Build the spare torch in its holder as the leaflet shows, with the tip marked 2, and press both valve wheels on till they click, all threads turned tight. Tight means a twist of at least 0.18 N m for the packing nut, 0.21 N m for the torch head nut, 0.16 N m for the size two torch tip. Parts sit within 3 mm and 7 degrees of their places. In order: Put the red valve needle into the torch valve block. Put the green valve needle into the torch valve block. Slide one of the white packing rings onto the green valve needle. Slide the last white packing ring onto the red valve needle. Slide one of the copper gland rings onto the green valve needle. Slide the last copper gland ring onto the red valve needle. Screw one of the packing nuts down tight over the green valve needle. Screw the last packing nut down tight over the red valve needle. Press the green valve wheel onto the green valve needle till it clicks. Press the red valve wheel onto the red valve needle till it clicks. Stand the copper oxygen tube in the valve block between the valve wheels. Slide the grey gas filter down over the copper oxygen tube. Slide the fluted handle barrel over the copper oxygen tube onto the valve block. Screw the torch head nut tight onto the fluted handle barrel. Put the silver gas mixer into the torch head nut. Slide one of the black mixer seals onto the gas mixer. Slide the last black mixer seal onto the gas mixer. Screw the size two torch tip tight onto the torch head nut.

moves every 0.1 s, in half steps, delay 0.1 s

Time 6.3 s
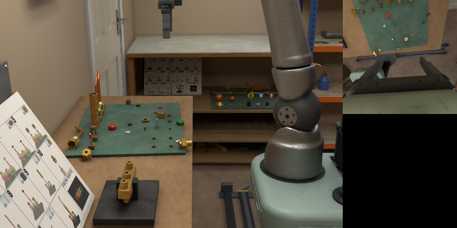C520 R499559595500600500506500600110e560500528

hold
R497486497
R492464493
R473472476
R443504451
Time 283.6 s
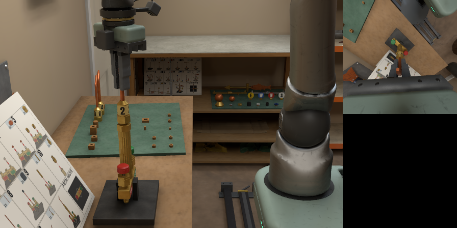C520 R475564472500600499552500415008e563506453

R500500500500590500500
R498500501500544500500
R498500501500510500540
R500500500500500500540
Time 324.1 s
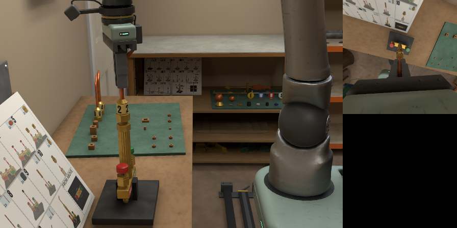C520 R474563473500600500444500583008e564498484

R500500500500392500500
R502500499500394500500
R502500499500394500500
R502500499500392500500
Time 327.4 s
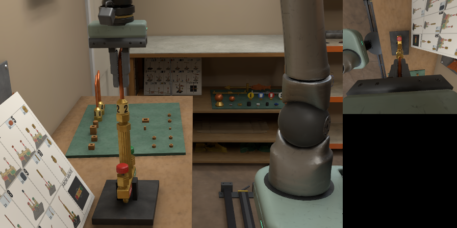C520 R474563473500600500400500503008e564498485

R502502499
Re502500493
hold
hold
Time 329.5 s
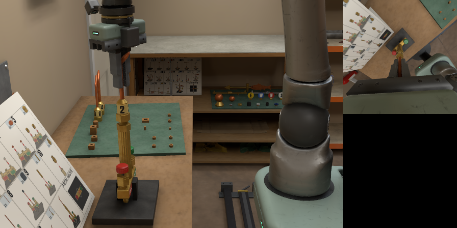C520 R474563473500600500581500558008e564498481

R500504500500610500500e502500490
R500504500500610500500
R500504500500610500500
R501504502500610500500e503502482
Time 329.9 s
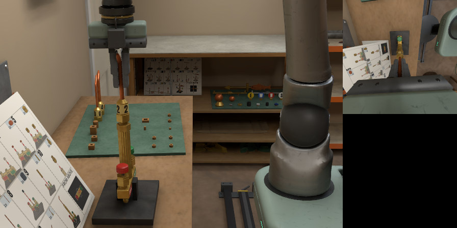C520 R474563473500600500598500479008e564498479

R501504502500608500500
R501504502500600500500
R503504500500564500500
R503504500500524500540
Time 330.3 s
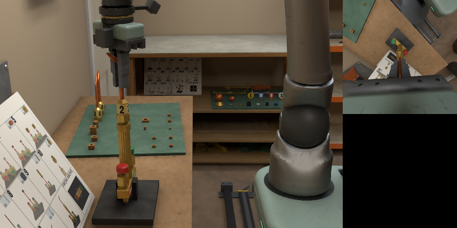C520 R474563473500600500557500418008e565499475

R503504500500506500540
R500502500500500500540
R498500501500500500528
hold
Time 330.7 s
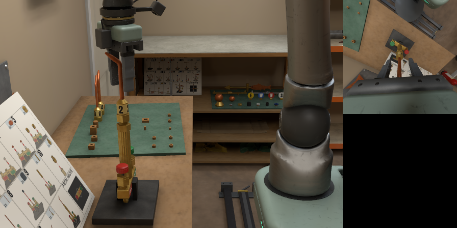C520 R475564473500600500554500416063e565499475

hold
R500500500500492500500
R500500500500450500500
R500500500500406500500
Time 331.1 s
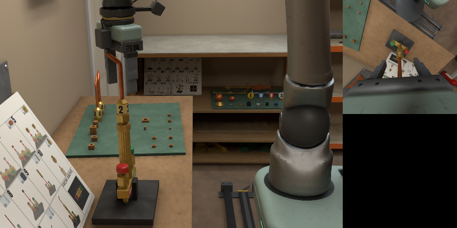C520 R475564473500600500560500420076e565499476

R500500500500386500500
R500500500500382500500
R500500500500382500500
R500500500500384500500
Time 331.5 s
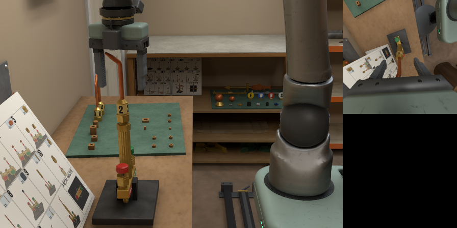C520 R475564473500600500600500504076e564498481

R499500498500384500500
R500500500500382500500
R500500500500382500500
R500500500500384500500
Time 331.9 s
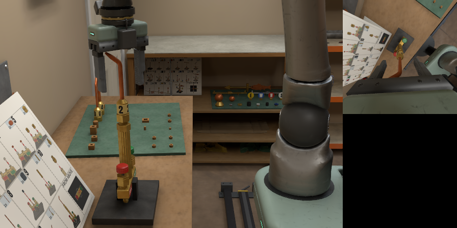C520 R475564473500600500568500573076e564498483

R500500500500382500500
R500500500500382500500
R500500500500382500500e499500496
R500500500500390500500
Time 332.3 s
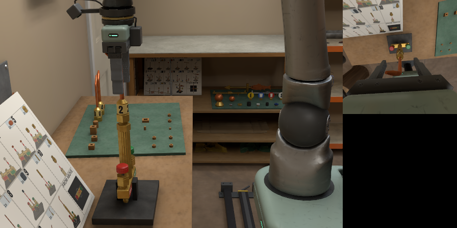C520 R474564473500600500474500597076e564498484

R502500499500432500500
hold
hold
R499500498500500500500
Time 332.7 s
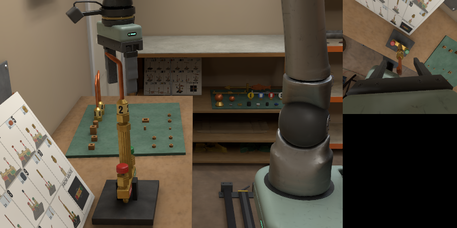C520 R475564473500600500447500585076e564498484

hold
hold
R500500500500500500460
R500500500500500500460
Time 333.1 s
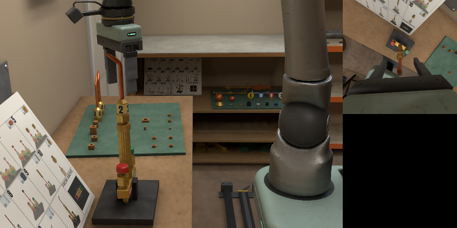C520 R474564473500600500446500584059e564498483

R500500500500500500460
R500500500500500500464
hold
hold
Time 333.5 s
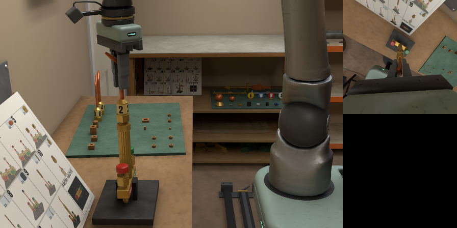C520 R474564473500600500446500584008e564498483

R502502499500508500500
R502502499500550500500
R500502500500594500500
R500502500500614500500
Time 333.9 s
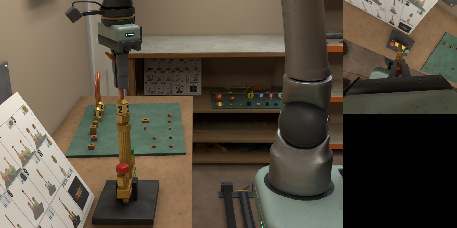C520 R474564473500600500481500598008e564498483

R502502499500618500500
R502502499500620500500e501502492
R500502500499618498500
R500502500500618500500
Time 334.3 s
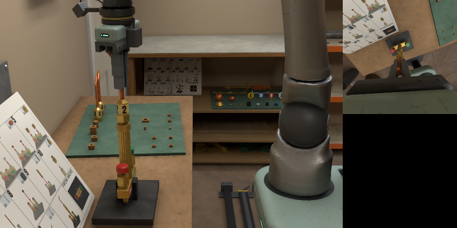C520 R474564473500600500556500583008e564498482

R502502499500618500500
R500502500500616500500
R500502500500616500500e502500486
R500502500500618500500
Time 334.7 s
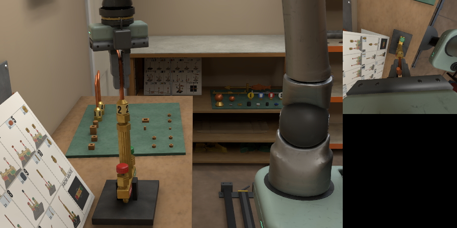C520 R474564473500600500600500508008e564498480

R502502499500618500500
R500502500498618501500e504504479
R500502500500610500500
R500502500500568500500
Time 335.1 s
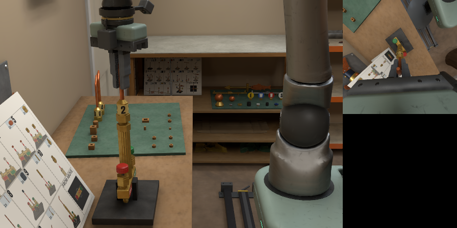C520 R474564473500600500569500428008e564499475

R500500500500524500540
R500500500500504500540
R500500500500500500540
R501500502500498500528
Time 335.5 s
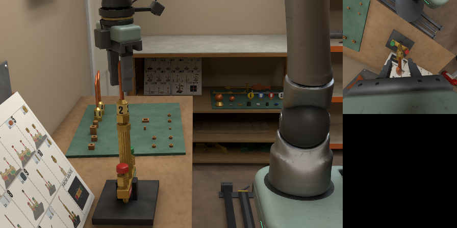C520 R474564473500600500553500415048e564499474

hold
R500500500
R499500498500492500500
R500500500500450500500
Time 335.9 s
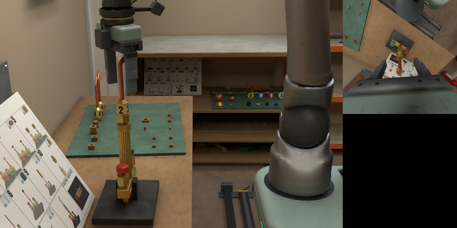C520 R474564473500600500554500416076e565499474

R500500500500406500500
R500500500498388501500
R500500500500384500500
R500500500500382500500
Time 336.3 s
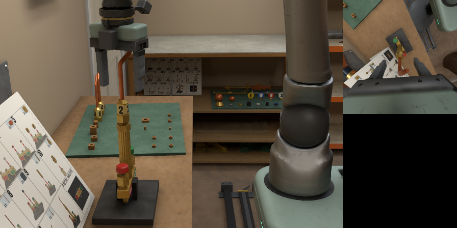C520 R474564472500600500595500470076e564498480

R500500500500382500500
R500500500500384500500
R500500500500382500500
R500500500500382500500
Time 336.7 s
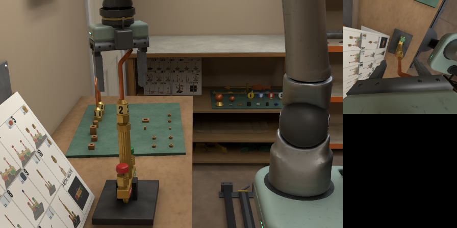C520 R474564473500600500583500556076e564498483

R500500500500384500500
R500500500500384500500
R500500500500382500500
R500500500500382500500
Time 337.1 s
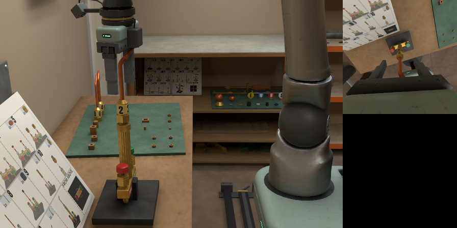C520 R474564473500600500508500600076e564498484

R500500500500390500500
R500500500500434500500
R500500500500478500500
hold
